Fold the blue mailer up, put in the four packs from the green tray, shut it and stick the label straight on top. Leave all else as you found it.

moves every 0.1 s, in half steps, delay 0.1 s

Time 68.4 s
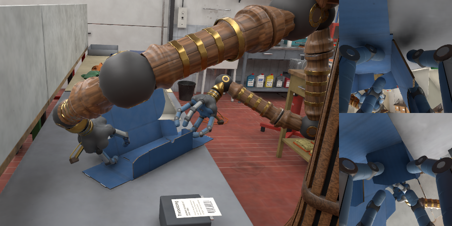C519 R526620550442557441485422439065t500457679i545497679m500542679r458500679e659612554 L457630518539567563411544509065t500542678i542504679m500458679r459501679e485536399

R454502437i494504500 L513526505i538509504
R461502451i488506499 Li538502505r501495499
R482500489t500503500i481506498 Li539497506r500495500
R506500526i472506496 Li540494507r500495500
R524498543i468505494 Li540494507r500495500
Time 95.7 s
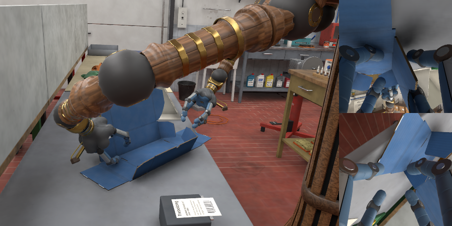C519 R534626595449562440442424471063t500459679i542500679m500541679r458500679e623497665 L458630519540566563411545509065t500542678i543501679m500458679r459500679e485536399

hold
Li534521503
R500500498
Lr501495499
hold
R500498498
hold
R500508498
R499524498
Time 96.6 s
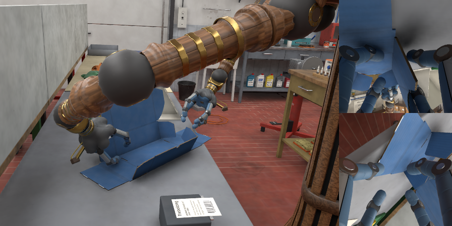C519 R534626595449562440442424471063t500459679i542500679m500541679r458500679e623497665 L458630519540566563411545509065t500542678i542500679m500458679r458500679e485536399

R497524497 Li533520504
R495512495
R492502490 Lr501496500
R489498485
R489498485 Lr501496500
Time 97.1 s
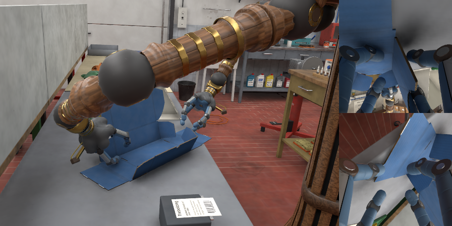C519 R533630594449562440442424471062t500460678i542500679m500541679r458500679e622502665 L458630519540566563411545509065t500542678i542500679m500458679r458500679e485536399

R489500485t500499501
R491500485
R491498485495500503500
R493496486495500505500
R493492486492500506500t500502500
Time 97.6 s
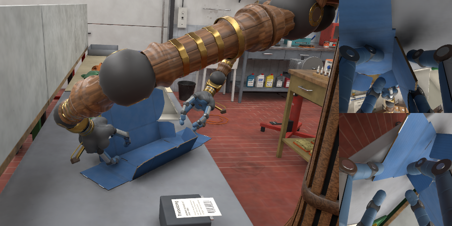C519 R533630593450563441441425470065t500457679i542500679m500541679r458500679e620500665 L458630519540566563411545509065t500542678i542500679m500458679r458500679e485536399

R492486484
R488476481t500505499
R483468475t500508499
R479464470t500510498 Li532520504
R475464467498502501500t500511498 Li532518504
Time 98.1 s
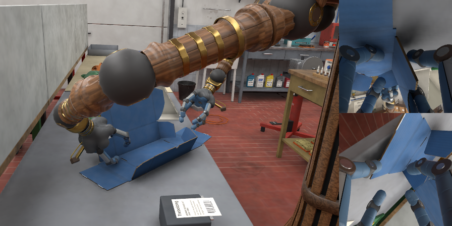C519 R532625592450562440442424471070t500452680i542500679m500541679r458500679e621498665 L458630519540567563411545509065t500542678i542502679m500458679r458500679e485535399

R472464462500502500500t500510498
R465466456500500500500t500507499 Li532515504
R462472454500500500500 Lr500495500
R462478456502500500500t500497502 Li532514504
R463482458504500499500t500494503 Li532514504
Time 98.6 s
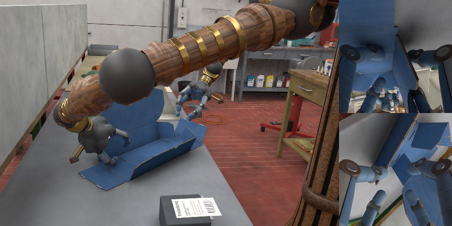C519 R526615584451565442439427469055t500467676i542500679m500541679r458500679e614489663 L458630518540567563411544509065t500542678i542503679m500458679r458500679e484535399

R467484459505500497500t500495502 Li533514504r501496499
R469488459505500497500t500496501 Li533514504r502497499
R469496459505502497500 Li533513504
R471504460503502497500t500498500 Li533513505
R489496485501502496500 Li533512505
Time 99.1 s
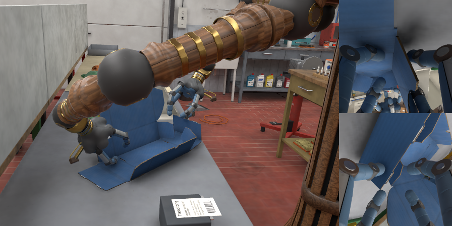C519 R516612574454570446437431465063t500459679i542500679m500541679r458500679e603488660 L458630518540567563411544509065t500542678i541502679m500458679r457499679e484535399

R522476528497506495500
R550470556492512492500 Lr503497499
R564480559487518486500
R569498546487520485500t500500499i501500500m500501500r499500500 Li533512505r503497499
R574516526487520485500
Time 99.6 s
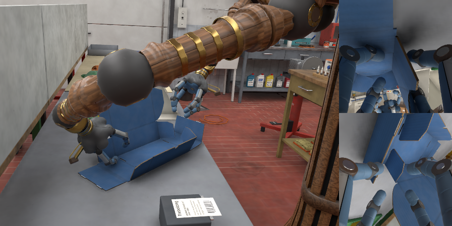C519 R523608580454571446429435474064t500458679i542500679m500541679r458500679e609479660 L458630518540567563411544509065t500542678i541501679m500458679r457500679e484535399

R578534509490520483500t500498500i502500500m500502500r498500500 Lr503497499
R578542492490518483500t500499500 Li534511505r504498499
R578546478491516485500t500498500i502500500m500502500r498500500
R573546462490514489500 Li534510505
R565544452490514491500t500498500i502500500m500502500r498500500
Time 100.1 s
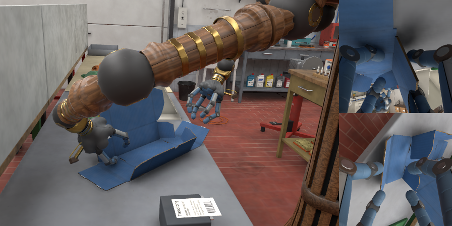C519 R544617582455572448417445495068t500456679i544500679m500543679r456500679e627488665 L457630518540567563411544509065t500542678i541501679m500458679r457500679e484535399

R556542448489512493500
R536540447488508497500
R504540450487504503500 Li534509505r504497499
R489532462488502505500
R492514482
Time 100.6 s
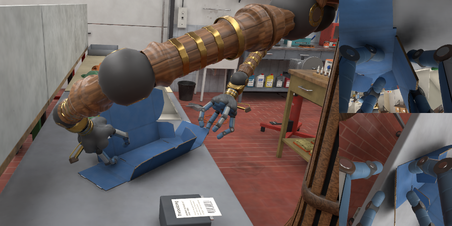C519 R555628568452568444415447509071t500454679i545500679m500545679r455500679e647517665 L458630518539567563411544509065t500542678i542501679m500458679r458500679e484535399

Li533509506
hold
R500500500 Lr505498499
R489500485t500498500i502500500m500502500r498500500 Li533508505
R470500454498502501500 Lr505498498
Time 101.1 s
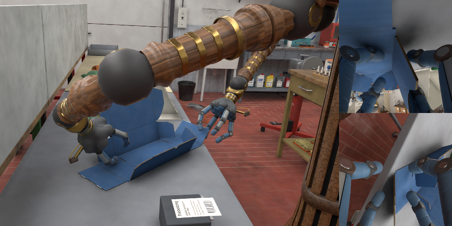C519 R554630566451566442416447510071t500454679i546500679m500545679r455500679e647521665 L457630518540567563411544510065t500542678i542501679m500458679r458500679e484535399

R460500435499500504500t500496500i504500500m500504500r496500500
R461498433502496507500
R472494446508490510500i503500500m500503500r497500500
R490492467515484516500t500499500r499501499
R504488484518478521500t500499500i502500500m500502500r499501499
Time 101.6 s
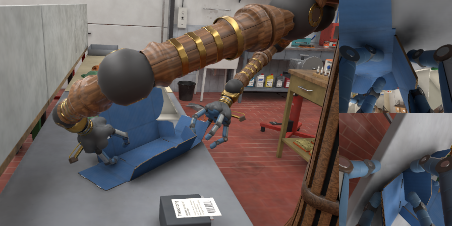C519 R545630551450564442418443506080t500450679i550500679m500549679r449499680e643538660 L457630518540567563411544510065t500542678i542500679m500458679r459500679e484535399

R508486492518476521500t500499500r500502499
R508488494518476521500t500498500m500502500
R506490493517478523500r502503499 Lr503497499
R501490494515478524500t500498500i501500499r501503499 Li532508505
R497490495512478526500t500499500i501500499r502504499
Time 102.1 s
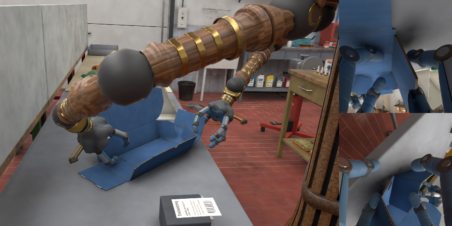C519 R546627548450564442433429479084t500448679i551500679m500552679r446498679e641536661 L457630518540567563411544510065t500542678i542500679m500458679r459500679e484535399

R491490496509478529500i501500500
R484486496505480530500
R476484490500486527500r500504501
R465484481492492523500
R464484479486500513500 L512520503508498502500
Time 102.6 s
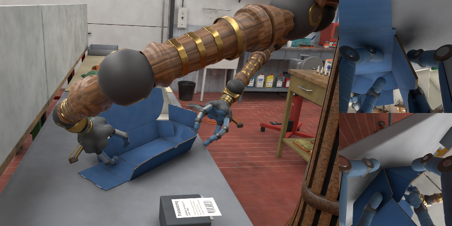C519 R542623546445555437458417464085t500447679i553500679m500552679r449499678e640536661 L457630518540567563411544510065t500542678i542500679m500458679r459500679e484535399

R468486488484508498500r498504501 L514520501511498507500r503498500
R476486496480514489500t500501500 L516518500514500510500r502498500
R482488500480518483500 L516518500516500510500
R483490502484520482500r498502501 L516518500516500510500
R485492501494520484500m495502500r498501501 L515518499516500510500r502496499
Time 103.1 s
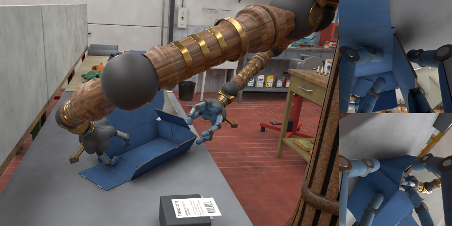C519 R535619543441546434454413481083t500448679i553500679m504550679r448502679e641543659 L458630518535566566408538512065t500542678i541500679m500458679r459501679e487537395

R487498495506520485500t500499500m494505501r498501501 L515518498516500510500
R488502489520518486500m494507501r499500500 L515518498516500512500r501493499
R494506484529516493500t500498500i501500500m496506500r498500500e499564469 L513520497514500510500
R496510484531514501500m497504500r497501500e508576459 Lr501492499
R497516489528510511500t500497500i503500500m498504500r496501500 Lr501492499
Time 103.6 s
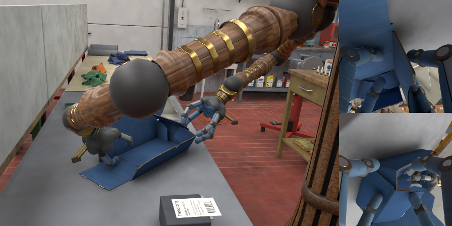C519 R532619543437557447441421484086t500447679i553500679m500553679r447501679e645556653 L459629517529565570405528513065t500542678i542500680m500458679r459503679e491538390

R497520495526502519500t500498500m500503500 Lr501492499
R496518499522498520500t500499500i501500500m501501501r499502501 Li532508503r501492499
R494514501515498514500t500501500m503499501 Lr502491499
R492508500506498508500t500504500i497500500m503501500r504501500
R491506502t500506499i492500498m503492498r507501498
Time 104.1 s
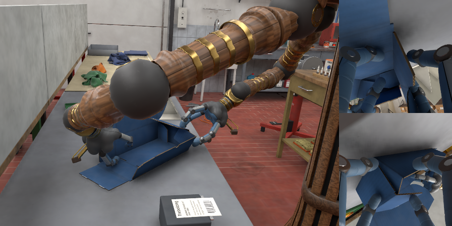C519 R530623542427558464451418469094t500445679i555500679m497558679r444499679e653570643 L459629517528565571405527513065t500542678i541500680m500458679r458501679e491538390

R489504501499498498500t500504499
R490502500497498495500r505502499
R492504500497500495500
R491504502 Li532508502r502491498
R491502502497500497500
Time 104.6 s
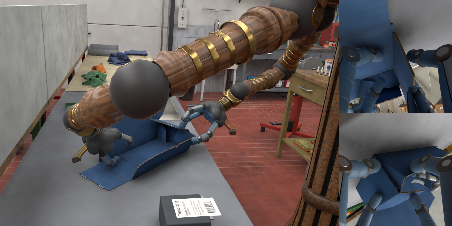C519 R529623544426557464452418470084t500450678i549500677m501553677r450497676e653569643 L459629517528565571405527513065t500542678i541500680m500458679r458501679e491538390

R491502502497500497500i498500500
R491500502497502497500
R491500502497502495500
R493500502t500504499i495500499m499495500r501503501
R496502501500500498500
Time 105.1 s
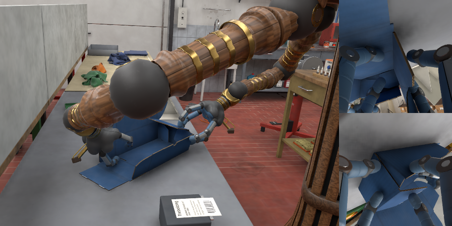C519 R527623545426557464449418474082t500450678i548500677m501551677r454497676e652569643 L459629517528565571405527513065t500542678i541500679m500458679r458500678e491538390

Rt500503500r501503501 Lr502492500
Rt500502500i495500500m500496500r501503501 Li531508503
hold
Rt500502500i495500500m500496500r502503501
Rt500502500i495500499m500495499r503503501
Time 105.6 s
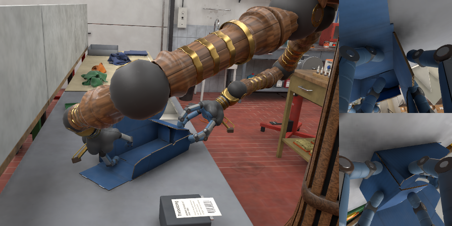C519 R527622546426558465448418474074t500454677i545500678m500548678r455497676e651569643 L459629517528565571405527513065t500542678i541500679m500458679r459500679e492538389

Rt500502500i495500499
Rt500502500i495500499m500495499r504503500 Lr501492499
Rt500502500i495500499
Rt500502500i495500499r504503500
Rt500502500i495500499m500496499
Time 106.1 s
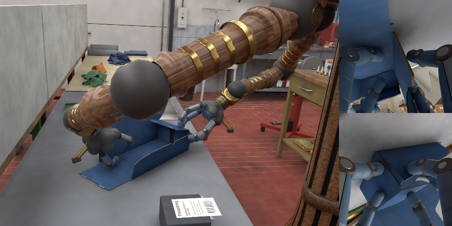C519 R527622546426558465448418474068t500458677i543500678m500546677r456497677e652570643 L459629517528565571405527513065t500542678i541500679m500458679r458500679e492538389

Ri495500499m500496499r505503500
Rt500501500i495500499m500495499 Lr501492499
Rt500501500i495500499r505503500
Rt500501500i495500499r505503500
hold
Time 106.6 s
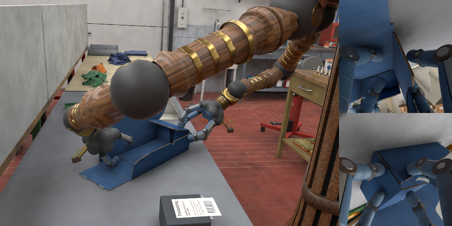C519 R527622546426558466448418474064t500460677i541500678m500544677r457497677e652570643 L459629517528565571405527513065t500542678i541500679m500458679r458500679e492538389

hold
hold
Li530507503
hold
hold
hold
Lr501493499
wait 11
Lr501493500
hold
hold
hold
hold
Li529508502
hold
Lr500493499
L508520500
hold
Li530507504
hold
hold
hold
hold
hold
